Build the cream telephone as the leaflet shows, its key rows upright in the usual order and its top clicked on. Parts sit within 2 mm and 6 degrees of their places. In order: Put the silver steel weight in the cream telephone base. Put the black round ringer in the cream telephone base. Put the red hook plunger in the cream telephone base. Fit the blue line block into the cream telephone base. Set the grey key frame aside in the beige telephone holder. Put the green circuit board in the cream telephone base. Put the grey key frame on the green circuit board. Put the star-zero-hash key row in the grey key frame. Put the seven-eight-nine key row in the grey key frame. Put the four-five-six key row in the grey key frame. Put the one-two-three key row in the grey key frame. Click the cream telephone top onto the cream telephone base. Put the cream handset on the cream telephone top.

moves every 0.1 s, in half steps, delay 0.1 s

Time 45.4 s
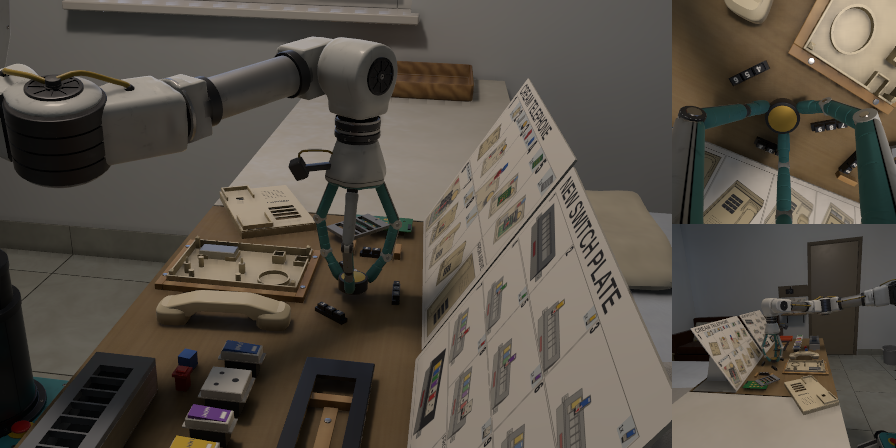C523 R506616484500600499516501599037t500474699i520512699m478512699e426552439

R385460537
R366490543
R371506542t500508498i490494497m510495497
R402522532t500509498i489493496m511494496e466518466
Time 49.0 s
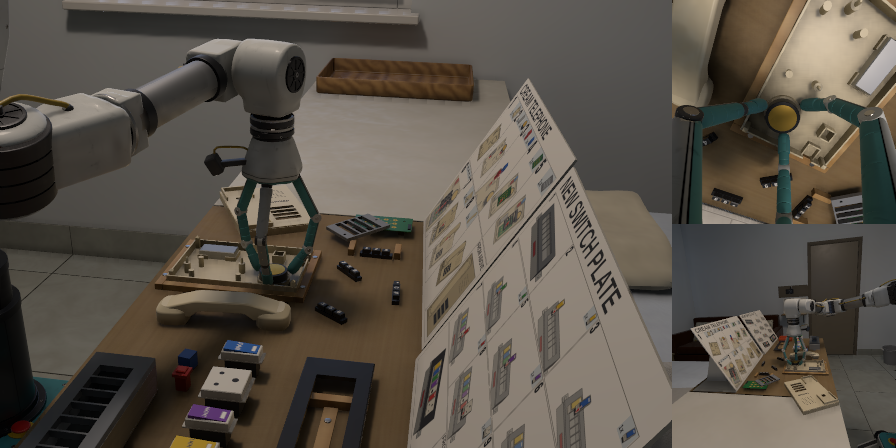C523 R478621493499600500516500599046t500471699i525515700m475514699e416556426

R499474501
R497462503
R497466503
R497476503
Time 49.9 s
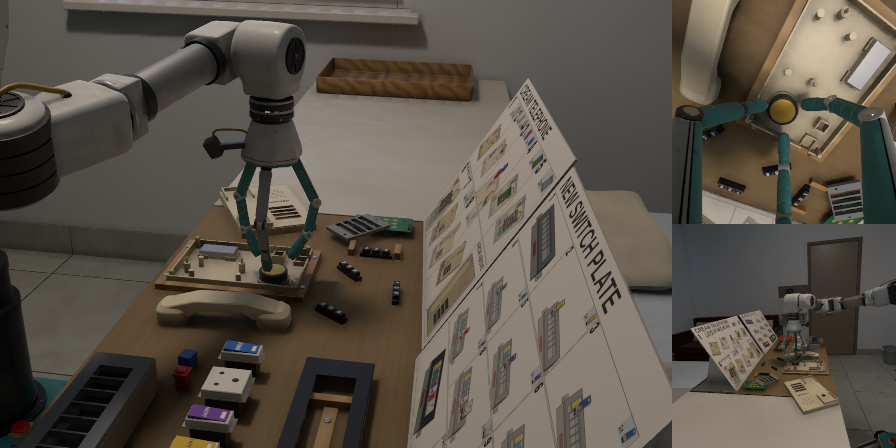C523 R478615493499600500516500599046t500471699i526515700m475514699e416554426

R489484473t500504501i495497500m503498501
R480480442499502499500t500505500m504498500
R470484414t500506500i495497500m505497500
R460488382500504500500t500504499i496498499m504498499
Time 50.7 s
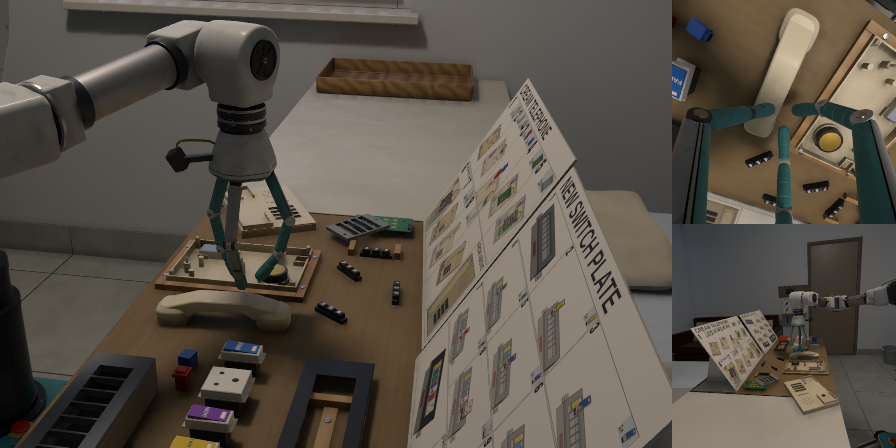C523 R470612468500600500518500598022t500482699i514508698m485509698e399551410

R448498347
R453500359
R458502376500502500500
R468510408
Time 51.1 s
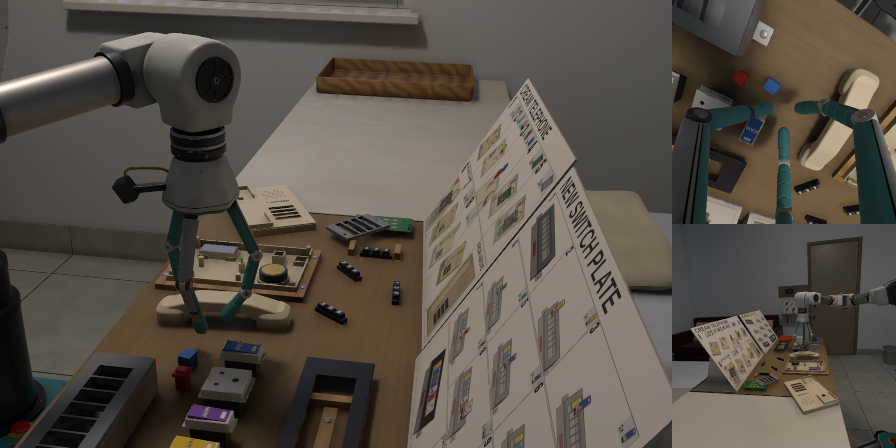C523 R461612442500600500519500598030t500479700i518511700m482511699e380548400

R479514438
R489512470
hold
hold
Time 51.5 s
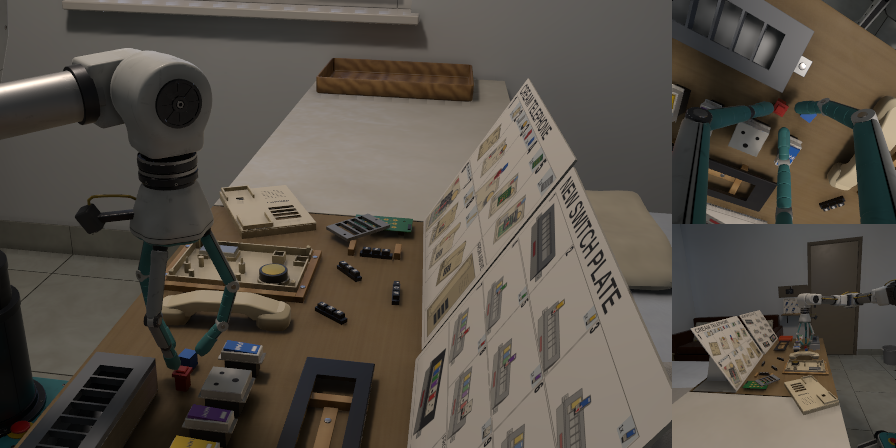C523 R457614429500600500520500598030t500479700i518511700m482511699e371547397

hold
hold
R500504503499502499500
R501512504499504499500
R501520504
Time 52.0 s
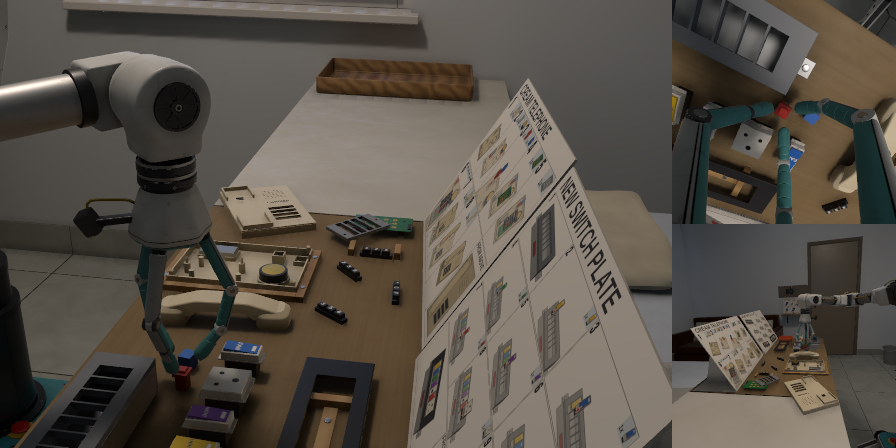C523 R457615428500600500520500598030t500479700i518511700m482511699e370547397

R500522503
R499518501
R499512501
R499506501
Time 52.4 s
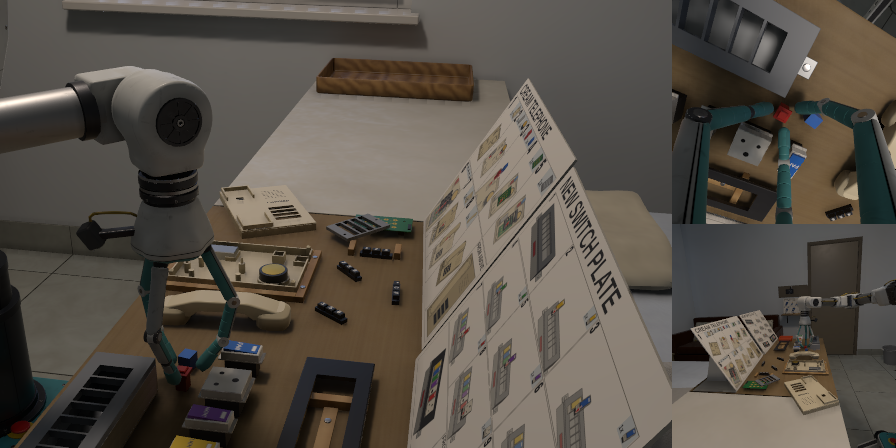C523 R457619428500600500522500598030t500479700i518511700m482511699e370548397

hold
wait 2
Rt500503500i498498500m502499500
Rt500505500i496497500m504498500
Rt500505500i496497500
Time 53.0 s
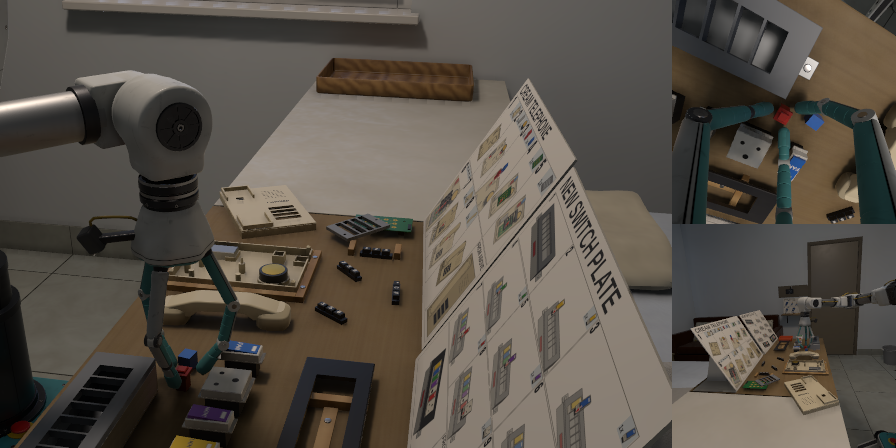C523 R457619428500600499522500598029t500479700i518511700m482510699e370548397

Rt500505500i495498500m504498500
Rt500505500i495498500m504498500
Rt500501500i499500500m500499500
Rt500503499i495496498m505497498
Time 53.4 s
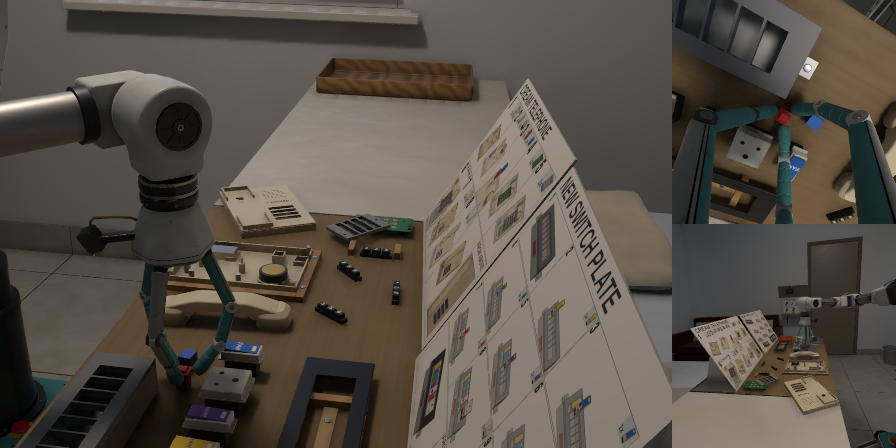C523 R457619428500600500522500598019t500485700i514508700m485509700e370548397

Rt500506497i491494496m510495496
hold
Rt500507498i490495497
hold
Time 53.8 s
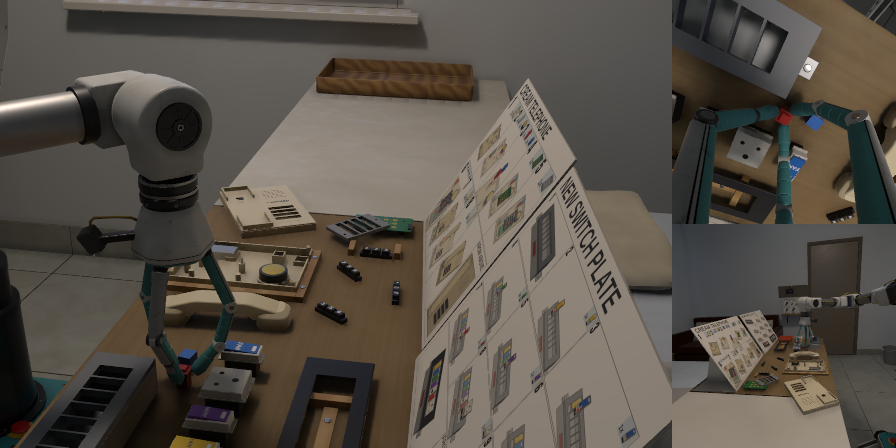C523 R457619428500600500522500598016t500487699i513507699m487508699e370548397

hold
R497484503i490496496m509495497
R498472504
R501454510
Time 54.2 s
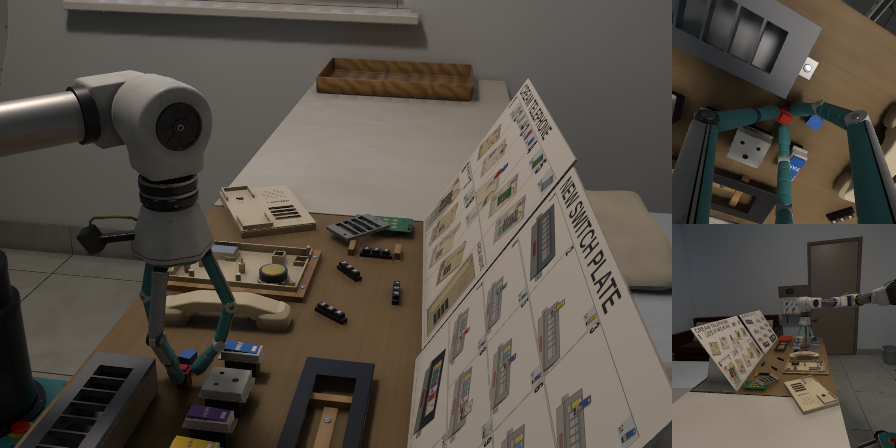C523 R457619428500600500522500598016t500487699i513507700m487508699e370548397

R503446521e517484504
R511446544e528486507
R516452569
R525466599500498500500t500505498i490496497m510496497
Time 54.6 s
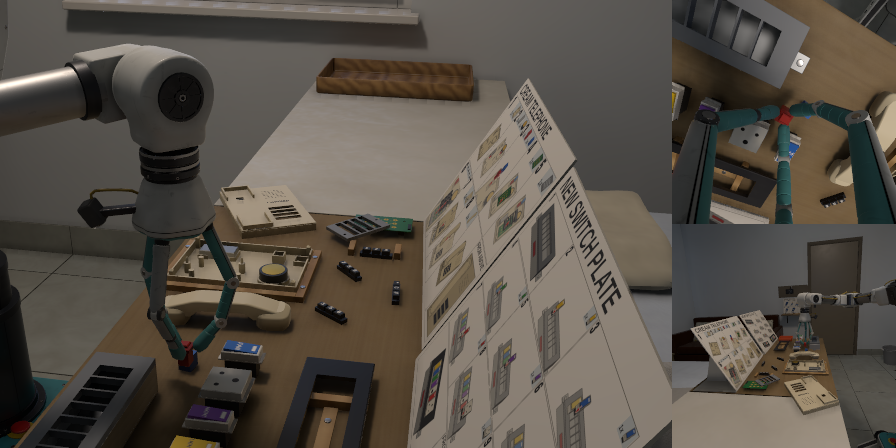C523 R458611431501600500522500598016t500487699i513507699m486508699e372546397

R531480623
R535490643501496501500
R539496653e606514555
R542496659500496500500e609514563
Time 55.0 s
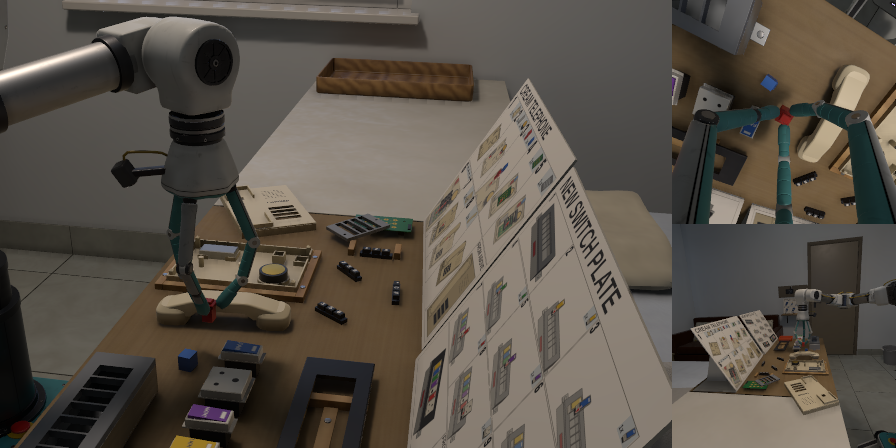C523 R463608449500600500521500598016t500488699i513507699m486508699e385547402

R540498661500496500500e608512572
R540498661e608512580
R540498658500496500500e605510589
R539500653e597508593
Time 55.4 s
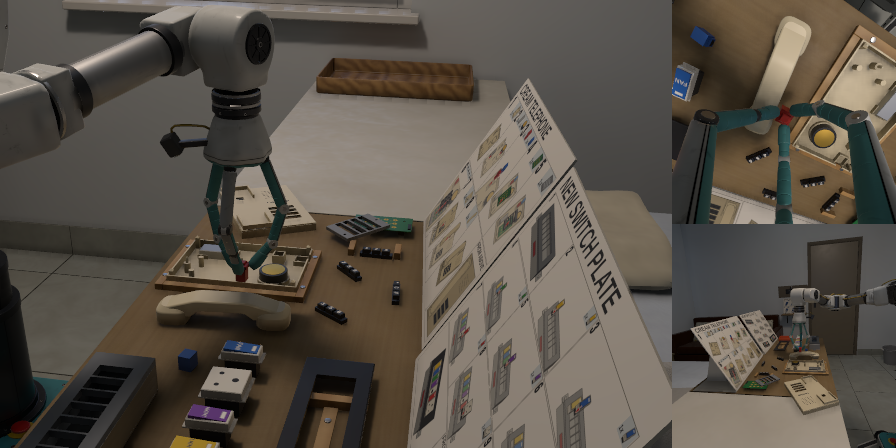C523 R470607475500600499519501598016t500488698i513507699m486508699e404549414

R537500645501496499500
R531506623t500504499i489496497m511497497
R524510597
R515518567
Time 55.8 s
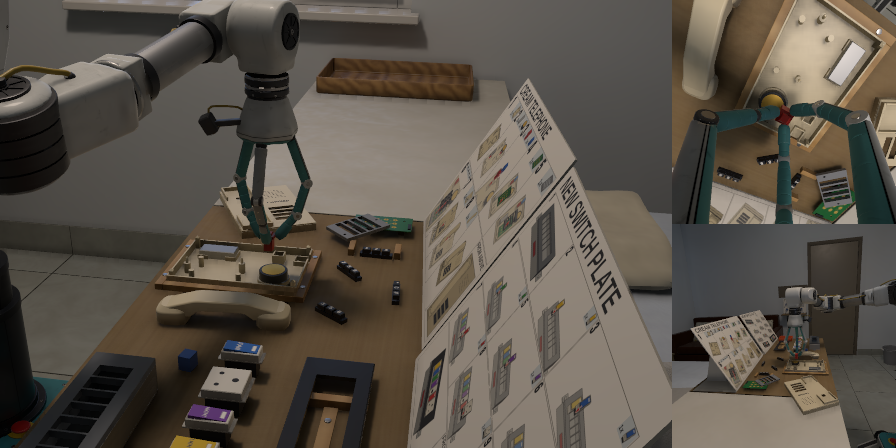C523 R477608499500600499517501599016t500488699i513507699m487508699e420550430

R508522541
R503524521
R500524508
R499516501
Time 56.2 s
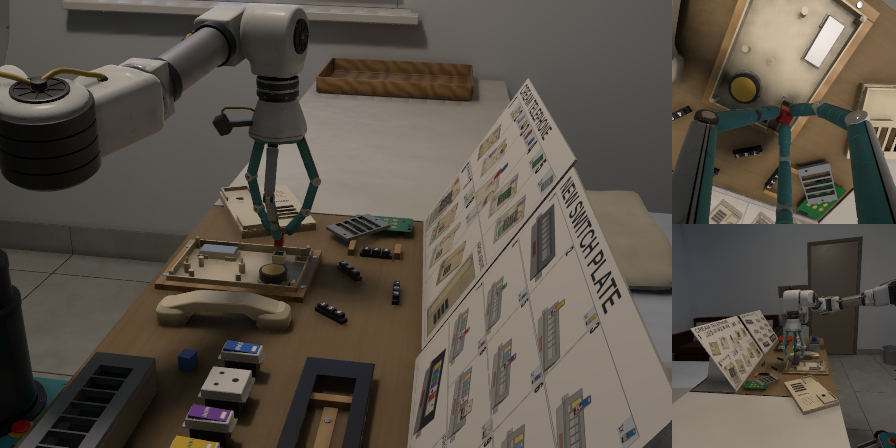C523 R479612508500600500516500599016t500488699i513507700m487509699e424553436

Ri488497496m510496497
hold
hold
hold
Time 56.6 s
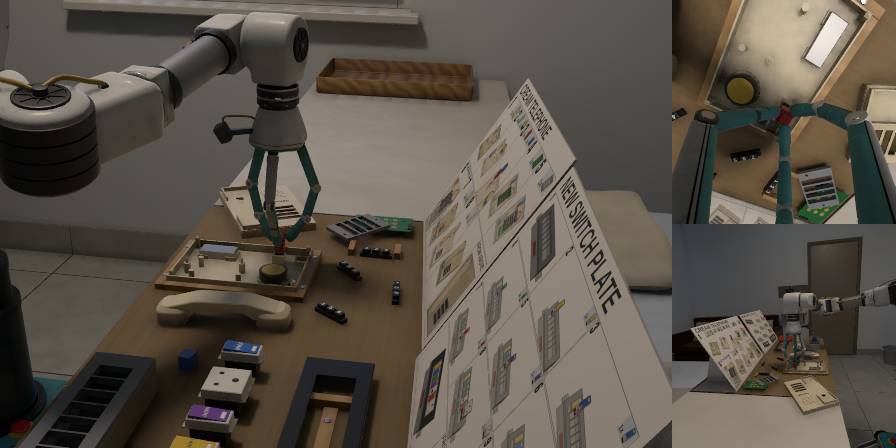C523 R479614508500600500516500599016t500488699i513508700m487509699e424554436

R499498501503500500500
R497498500507500502500
R497500500507502502500
hold
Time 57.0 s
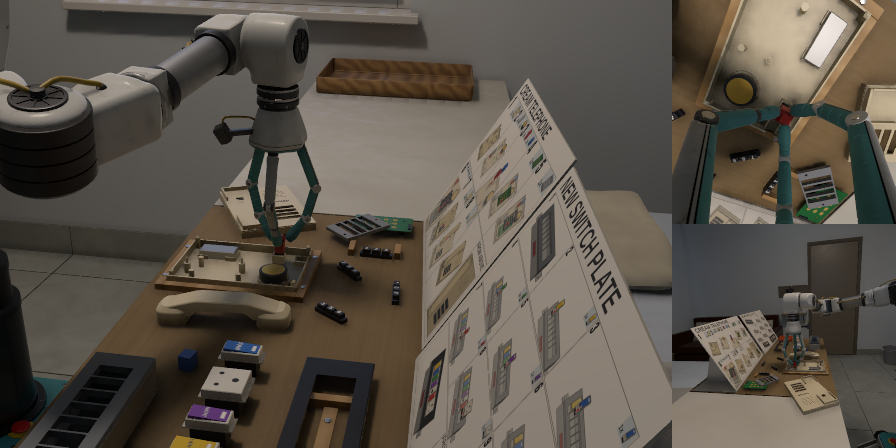C523 R479614508500600502517498599016t500488699i513508700m486509699e424554435

R499502501
R500504503
R500506503
R498506504t500503500
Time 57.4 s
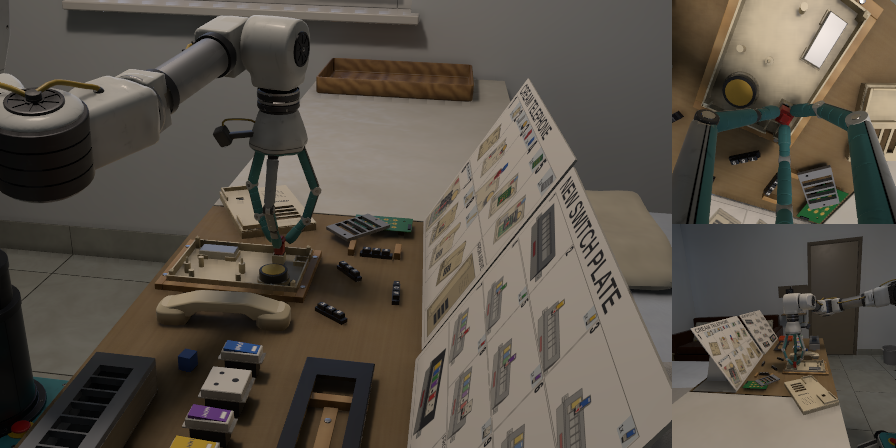C523 R479615508499600504517497598016t500488699i513508700m486509699e423555435

R497506503
R499506501
R499508501
R499508501
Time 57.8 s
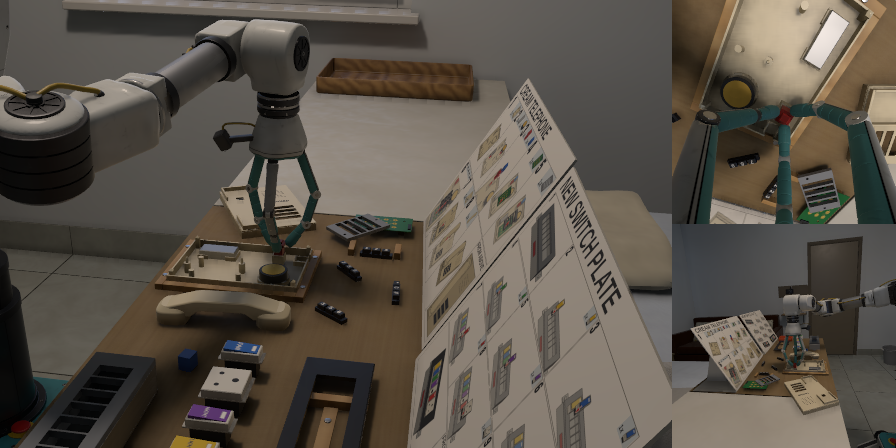C523 R479616508499600504517497598016t500487699i513508699m486508699e423556435

R499510501
R499508501
R499506501
hold
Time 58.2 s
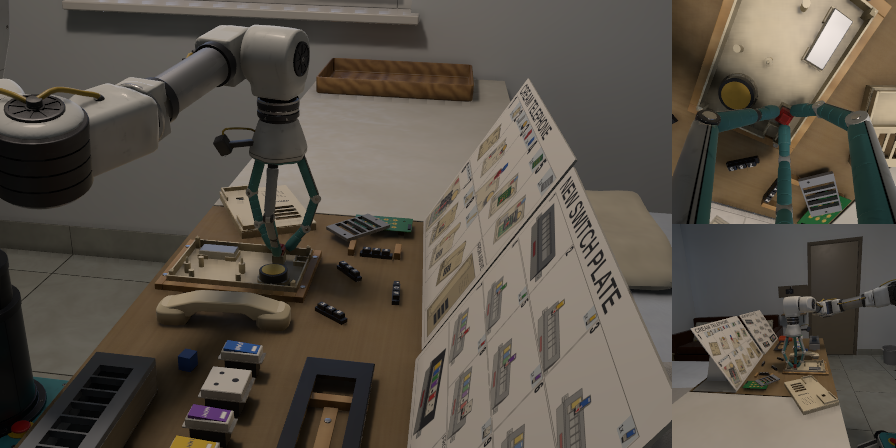C523 R479618508499600504517497598016t500487699i513508699m486508699e422557435

hold
Rt500502499i490497497m510497497
Rt500501499i492497497m508498497
hold
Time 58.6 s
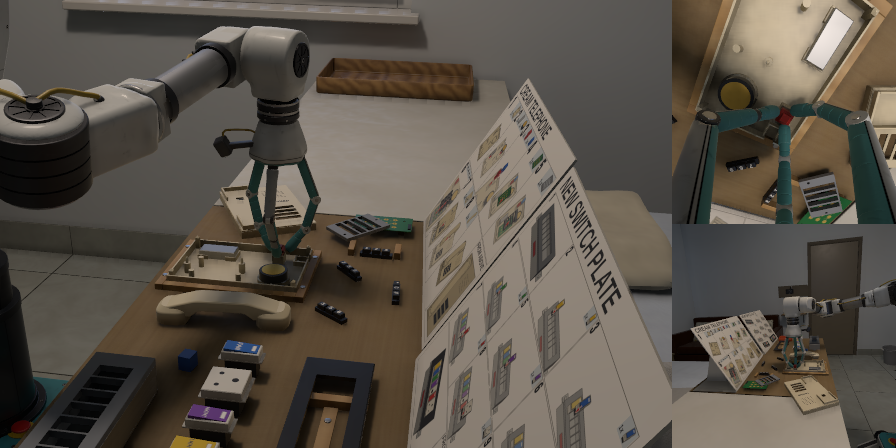C523 R479618508499600504517497598016t500487699i513508700m487509699e422557435

Rt500501500i496499499m504499499
Rt500501500i499500500m500500501
Rt500499500i500501500m499500500
Rt500498500i501501500m499501500
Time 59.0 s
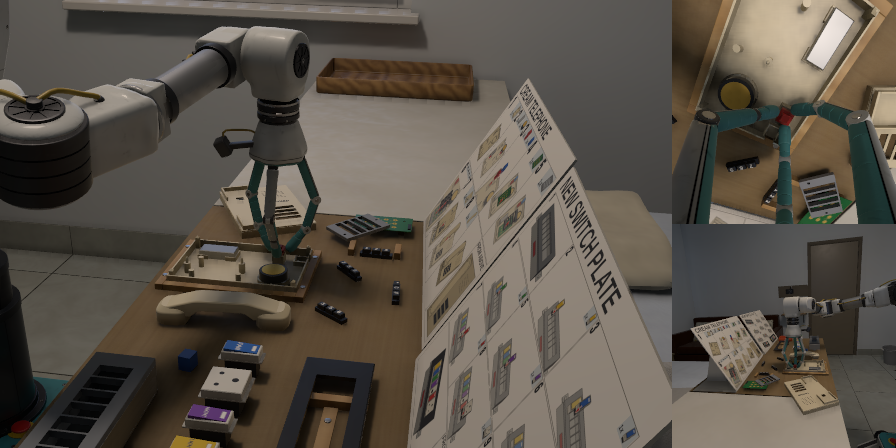C523 R479618508499600504517497598018t500487699i514508700m486509700e422557435

Rt500497500i501501499m498501499
Rt500497500i502502500m497501500
Rt500497500i503502500m497501500
Rt500496500i502501500m499500500
R498494504
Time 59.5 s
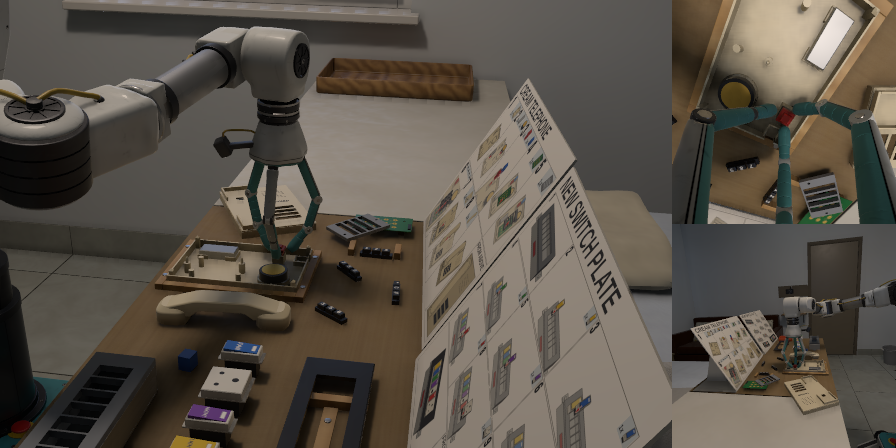C523 R479618508499600504517497598025t500483699i517510700m483510699e422557435

R498484504
R498474504
R499462501
R499464501
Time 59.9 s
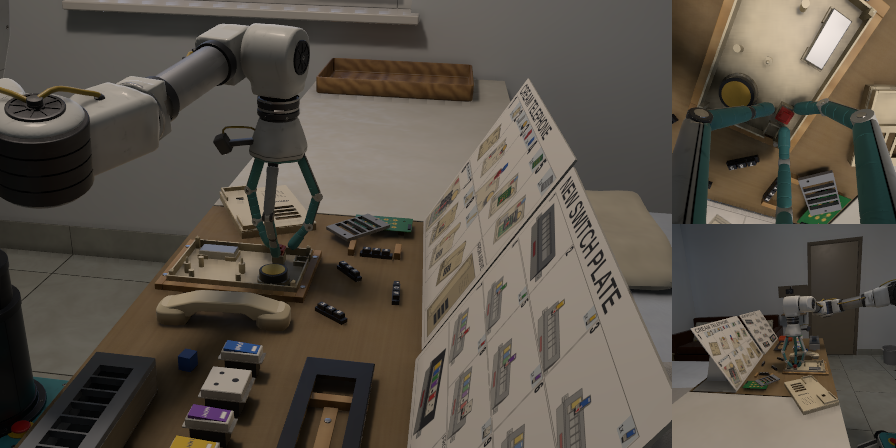C523 R479617508499600503517497598028t500480699i517510699m483510699e423556435

R499474501
hold
hold
hold
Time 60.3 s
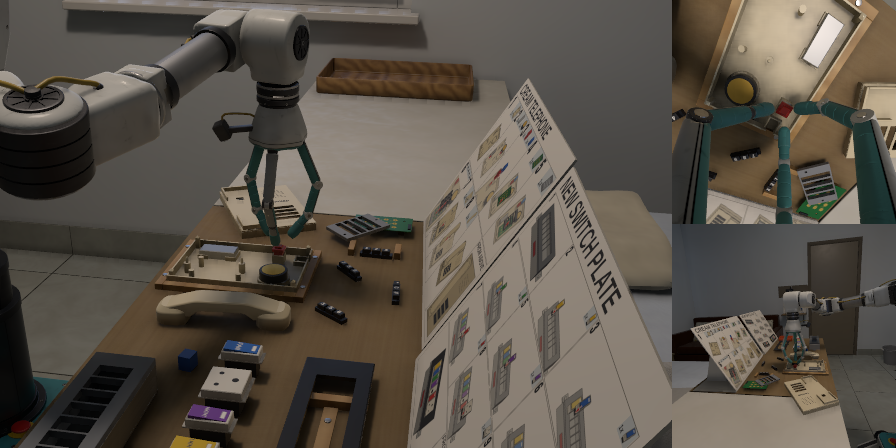C523 R479612508499600504517497598028t500480699i517510699m483510699e423554435

R495496488500508500500t500495500i505502500m495502500
R489496473500520500500
R480494440499544501500
R469496409499566501500i501501500e444496429
R461496376497590503500e421494410
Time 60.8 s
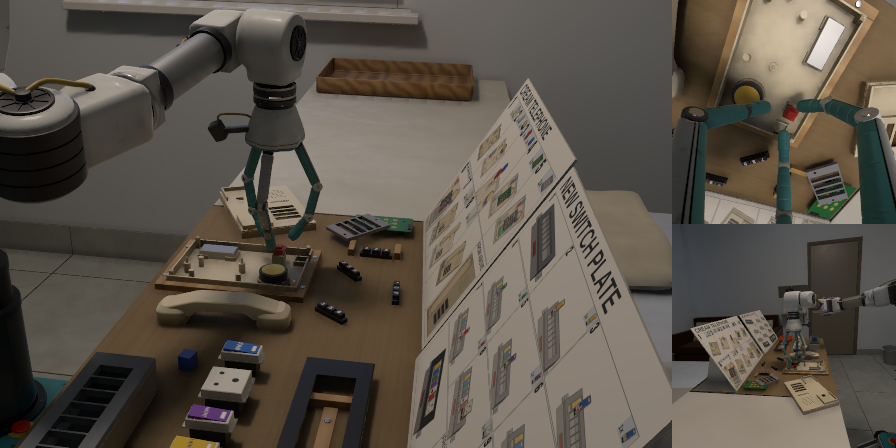C523 R478612504500600503527497596037t500475699i522512699m478512699e421554431

R452496352497606503500e402492400
R448496339497616503500e389492401
R446496333497620503500
R444498334497622503500
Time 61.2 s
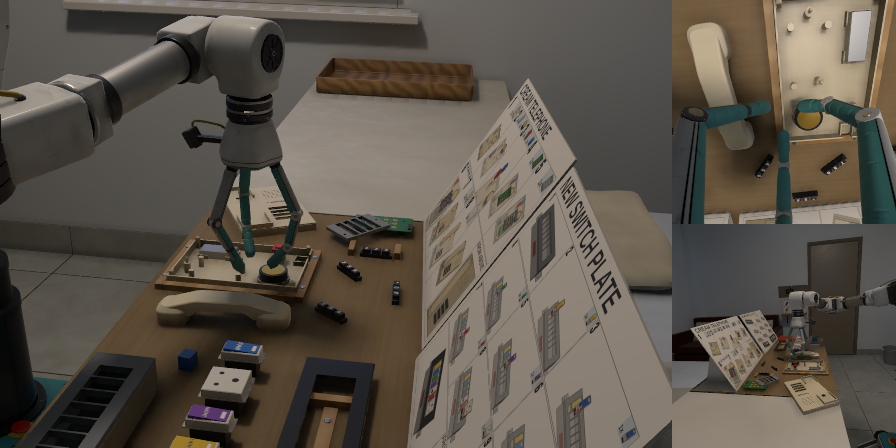C523 R471612481500600502574498567038t500475699i522513699m478512699e406553416

R447498337497620503500
R449502349497612503500
R457506366497598503500
R467514398497576500500
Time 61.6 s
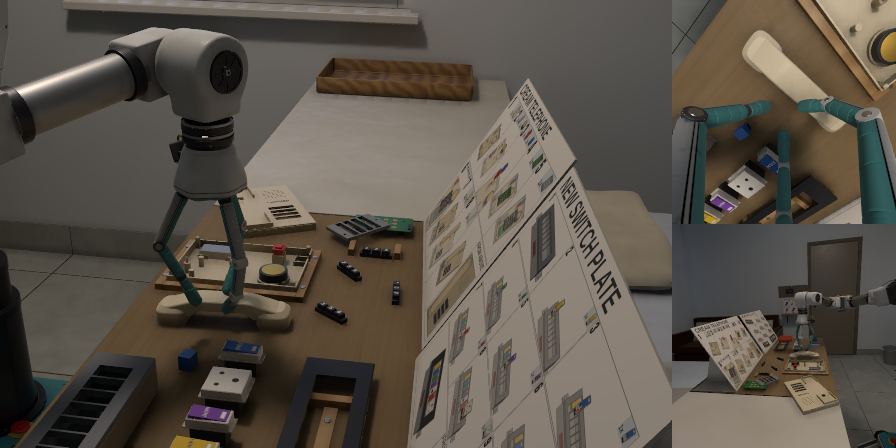C523 R462612453500600501600500504038t500475699i522513699m478512699e386551403

R477520429497554500500
R486520461497530500500
R494516484
R497508497
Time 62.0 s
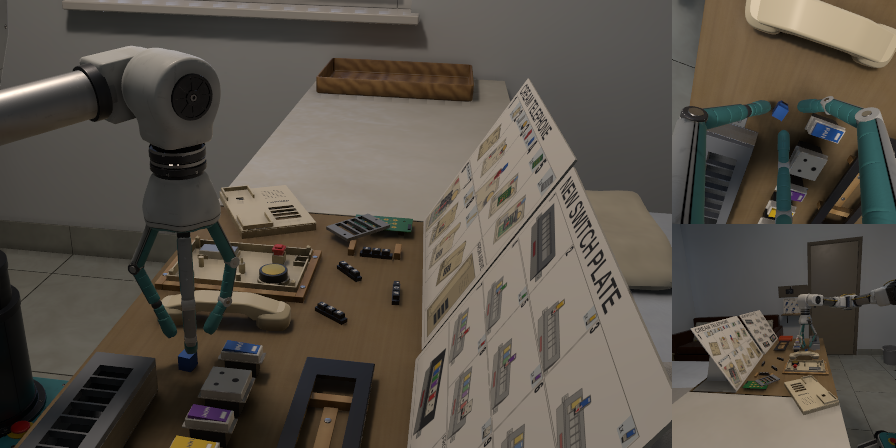C523 R457615439500600500595500468038t500475699i522513699m478512699e375550398

hold
hold
hold
R500508503t500502500i498499500m502499500
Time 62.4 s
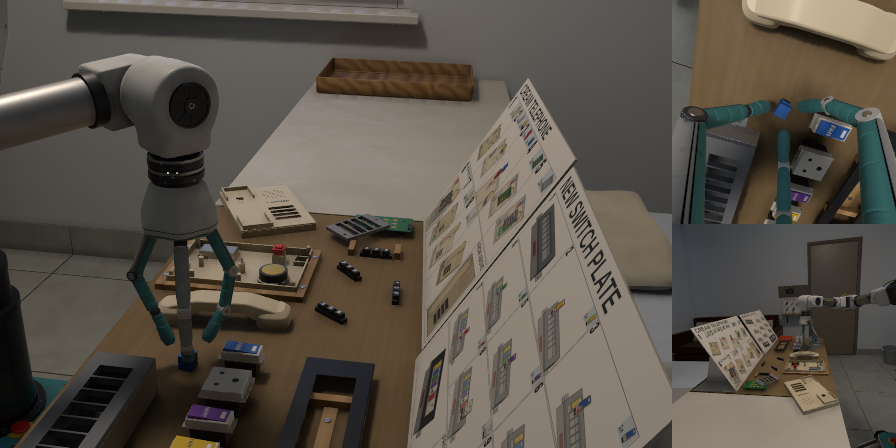C523 R457617438500600500594500466038t500475699i522513699m478512699e374550398

R501516501t500504500i496498500m504498500
R501522501t500504500
R499520501t500504500i496498500m504498500
R499512501t500504500i496498500m504498500
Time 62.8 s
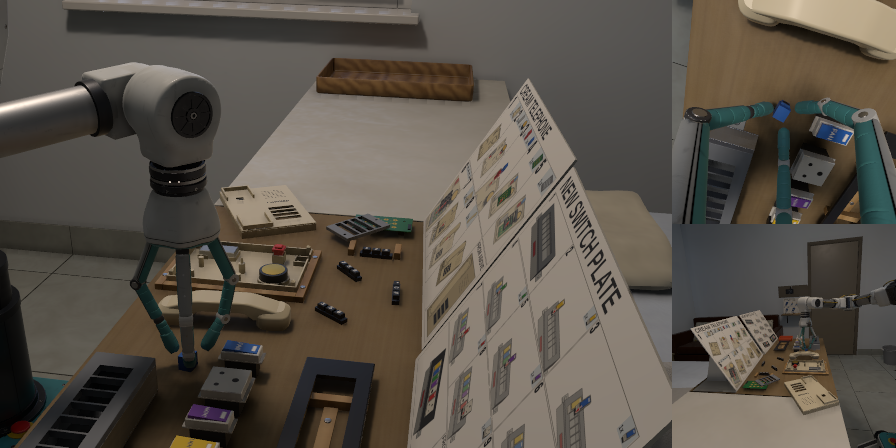C523 R457620438500600500594500467030t500479699i518511699m481511699e375551398

Rt500504500i496498500
Rt500504500i496498500m504498500
Rt500504500i496498500m504498500
Rt500504500i496497500
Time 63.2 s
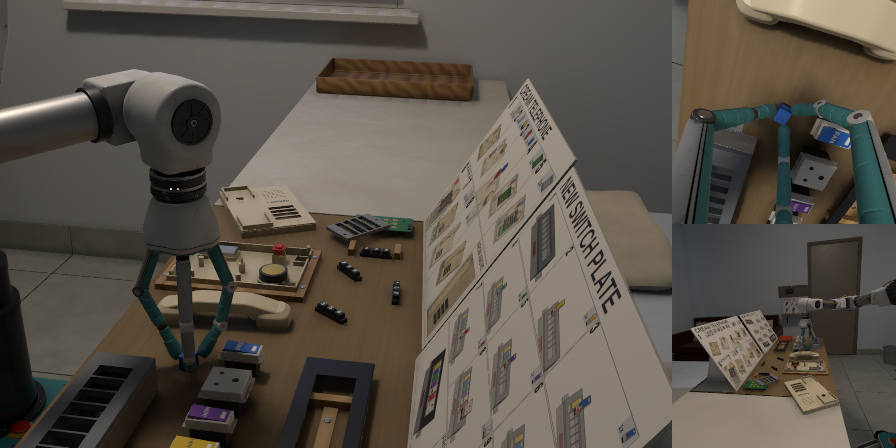C523 R457621438500600500594500467020t500484699i514508699m485508699e374552399

Rt500501499i498499499m501499499
Rt500505498i493496497m507496497
Rt500506498i491495497m509495497
Ri492495497
hold
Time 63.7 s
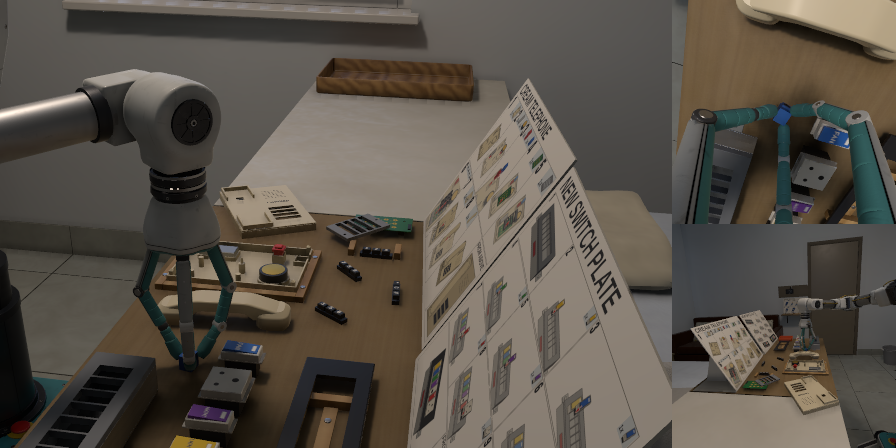C523 R457621438500600500594500467017t500485699i513508699m487508699e374552398

hold
R497486503e501490499
R498472504
R502452511500504500500
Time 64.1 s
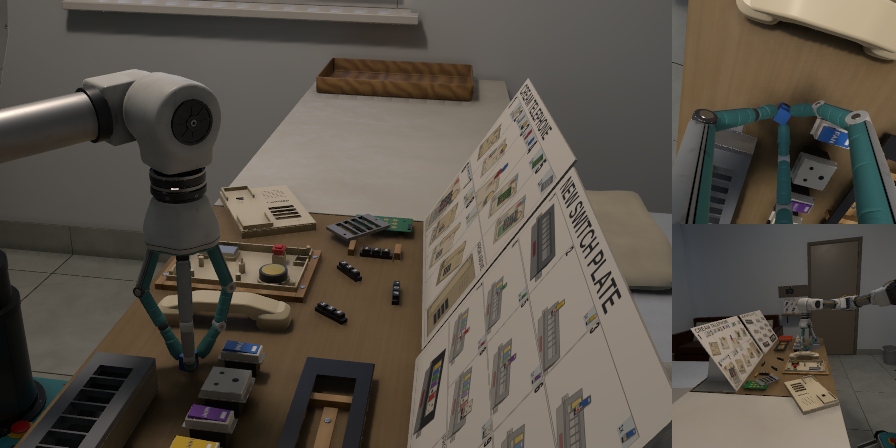C523 R457621438500600500594500467017t500485699i513507699m487507699e374552398

R507442523500512500500
R519442548500526500500
R529450574500542500500
R544468606500560500500
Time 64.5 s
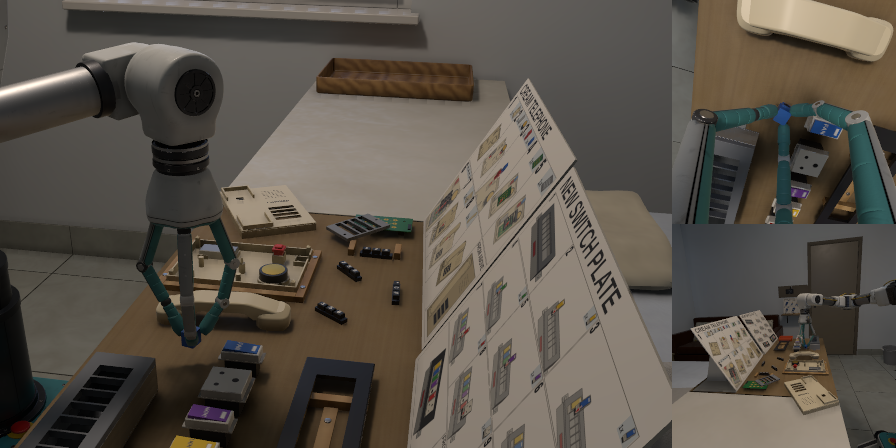C523 R459613441500600500592500461017t500485699i513507699m487507699e377549399

R555482629500574500500e605514553
R562494646500582500500e618514568
R563496653500586500500
R564496657500590500500
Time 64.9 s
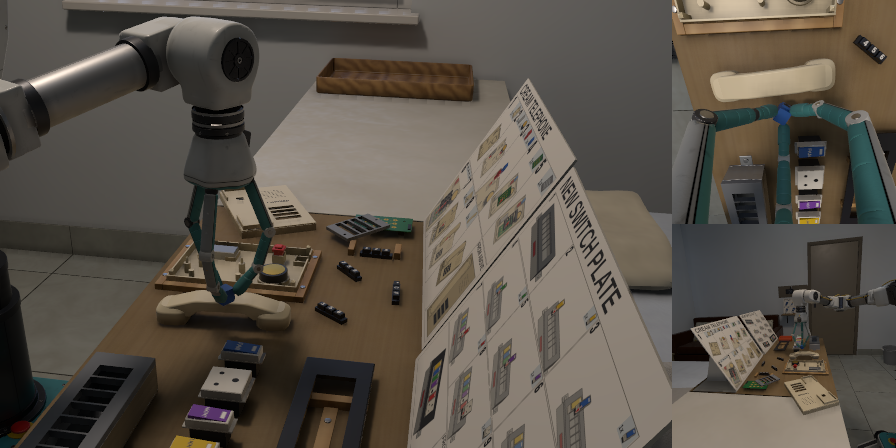C523 R467609460500600500571500430017t500485699i513507699m487507699e394551407

R563498656500590500500
R563498653500588500500
R559498646501584499500
R553504627500574497500
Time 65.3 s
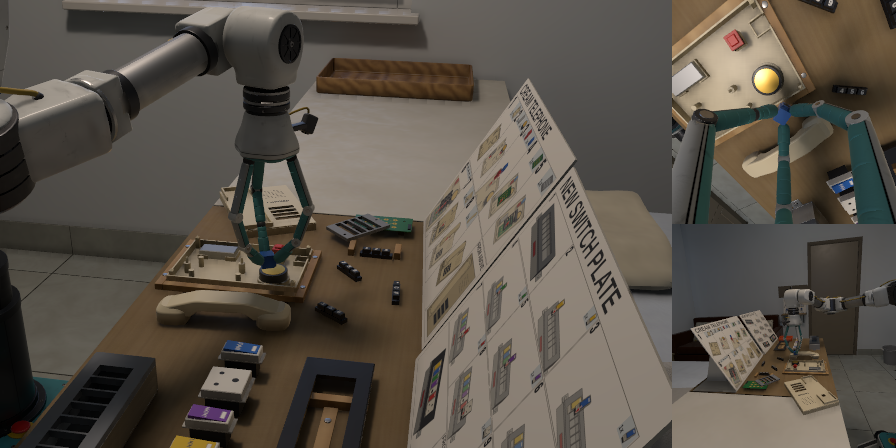C523 R478609485499600500528500404017t500485699i513507699m487507699e414554423

R542510605500562497500
R529518571499542499500e535510557
R516524545501526499500e518510532
R508526520
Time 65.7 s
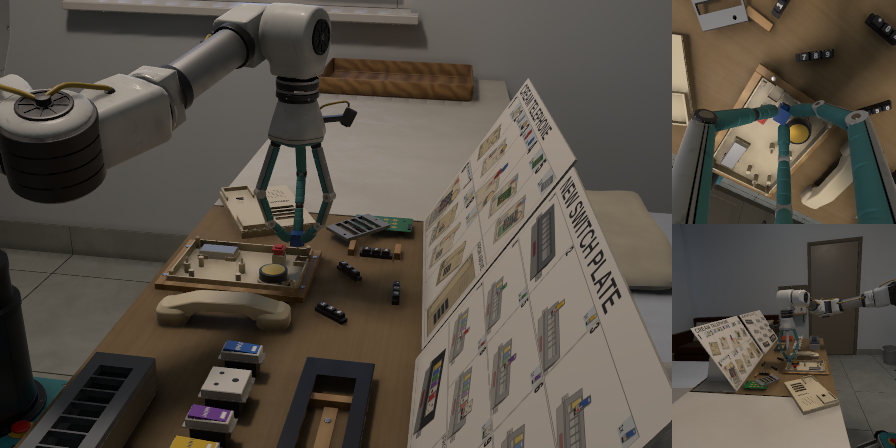C523 R487611504499600500490500400017t500485699i513507699m487507699e425556439

R501524510501506499500
R498518504
hold
R499502501
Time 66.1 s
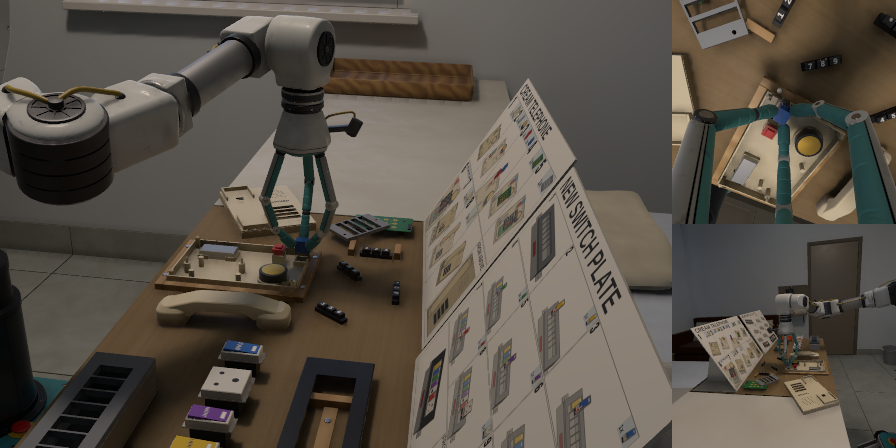C523 R488615507500600500484500401017t500485699i513507699m487507699e426558440

hold
hold
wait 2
R500500503499498501500
R501502501497496503500
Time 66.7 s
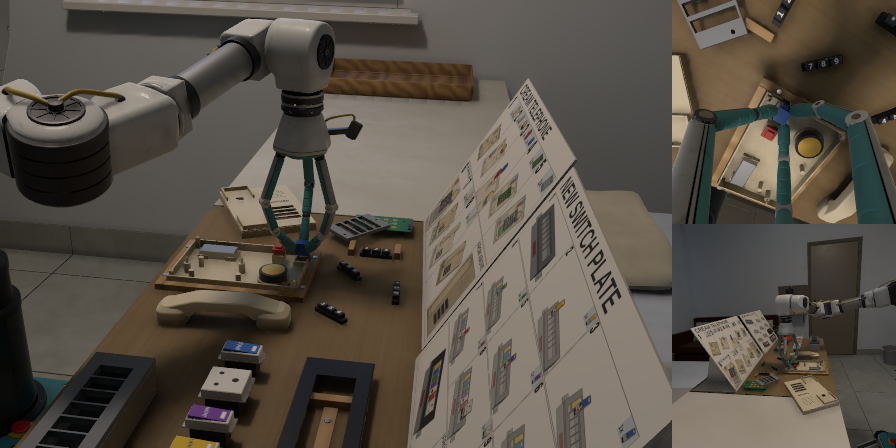C523 R488616507500600500484500401017t500485699i513507699m487507699e426558440

R500504503
R500504503
R499504501
R499506501
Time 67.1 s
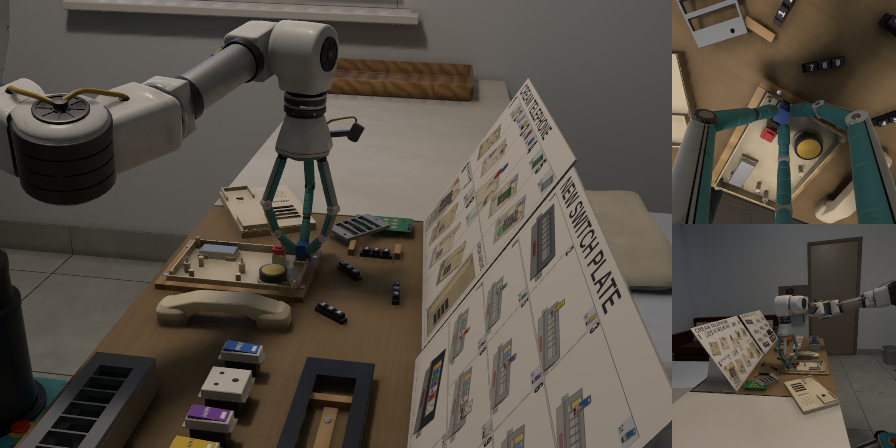C523 R488616507499600499486499401017t500485699i513507699m487507699e426558441

R499506501i492497497
R499508501
R499508501
R499508501
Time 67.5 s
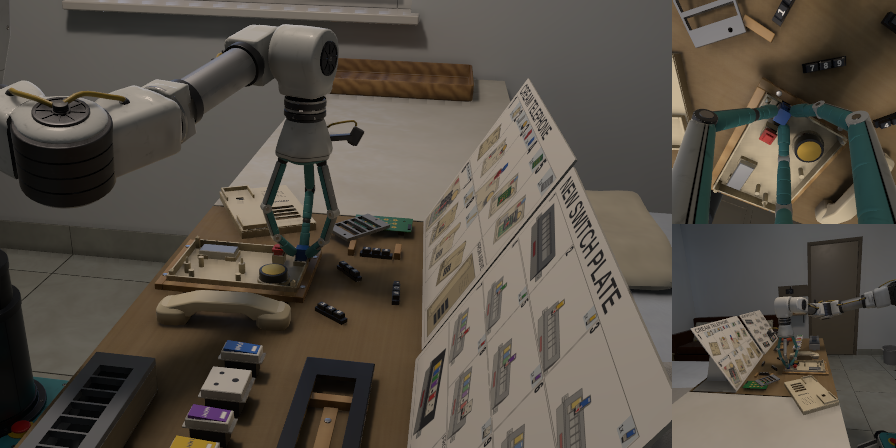C523 R488618506498600499486499401017t500485699i512508699m487508699e426559441

R499508501
R499506501
R499498501
hold
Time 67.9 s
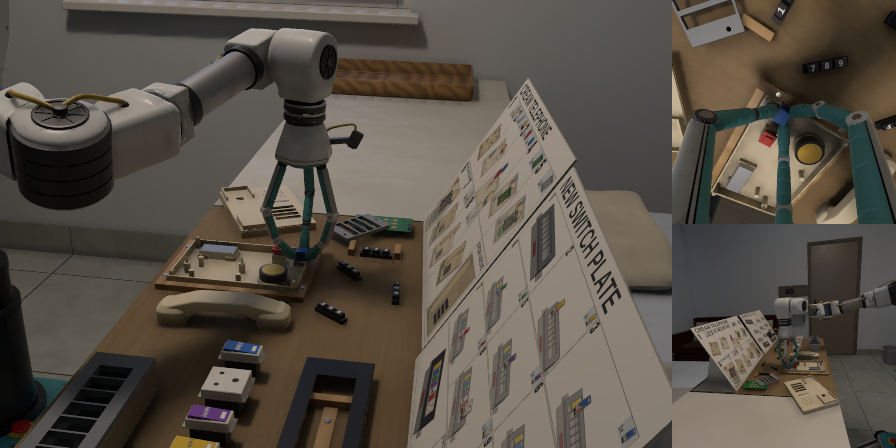C523 R488619506499600499486499401017t500485699i512508699m486508699e426560441

hold
hold
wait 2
Rt500505498i494496498m508496497
Rt500502499i498499499m503498499
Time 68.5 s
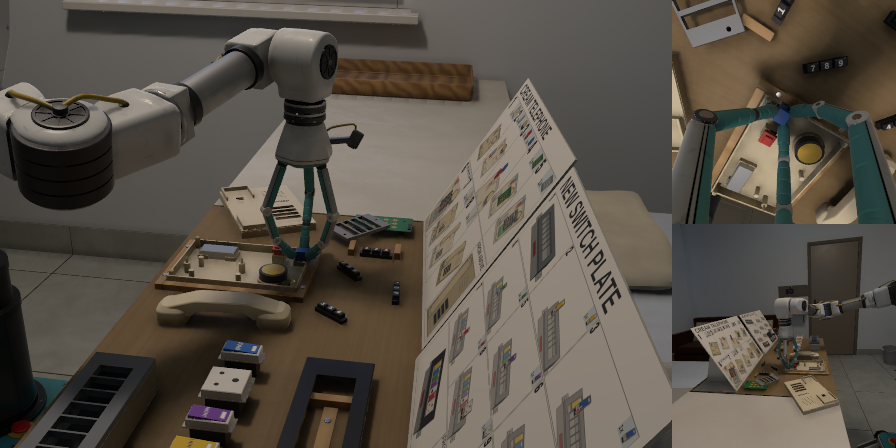C523 R488619506499600499486499401017t500485699i512508699m486508699e426560441

R500498503t500499500i500501500m499500500
Rt500499500i501501500m499501500
Rt500498500i501501500m498501500
Rt500498500i502501500m499501500
